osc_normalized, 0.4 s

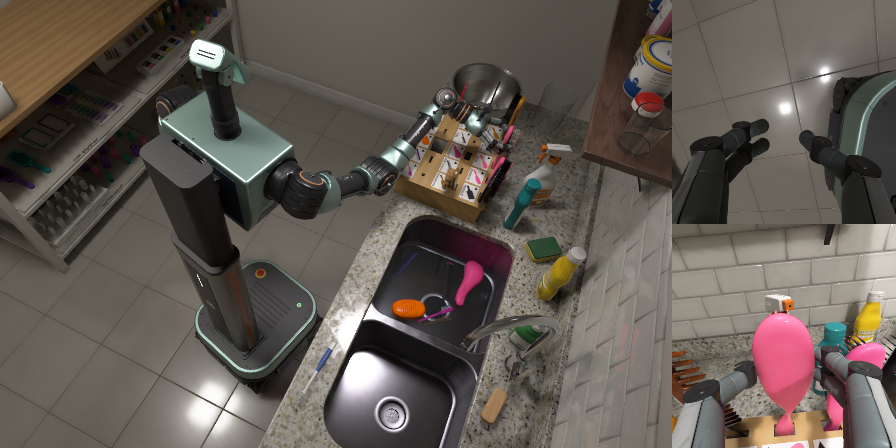R 697 -520 1135, 20 -95 -24, -98 -20 -3, 38, tips 0 -27 145, 12 27 146, -12 28 146. L 132 352 386, 7 13 -99, -2 -99 -13, 32, tips 0 25 145, 12 -24 147, -12 -23 146. Base. Camera -447 -728 2193, 44 33 -84, 64 -77 4

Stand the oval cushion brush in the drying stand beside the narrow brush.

[0.048, 0.009, -0.195, -0.019, 0.067, 0.002, 0.64, 0.000, 0.000, 0.000, 0.000, 0.000, 0.000, 0.000, 0.000, 0.000, 0.000, 0.000, 0.000, 0.000, 0.000, 0.000, 0.49, 0.000, 0.000, 0.000, 0.000, 0.000, 0.000, 0.000, 0.000, 0.000, 0.000, 0.000, 0.000]
